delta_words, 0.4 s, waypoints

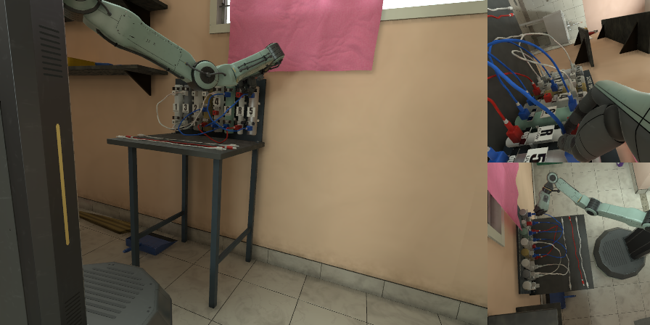R 15 -84 1338, 8 74 66, -88 -26 40, 0, tips 20 45 148, 22 66 150, 8 53 77, -14 50 69. Base. Camera 887, 1 20 98, 100 -5 0

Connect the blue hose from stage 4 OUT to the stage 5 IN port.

R right 6 away 14 tipaway 0 open 1t503531486i506469485m500500499r500501498 B500500500
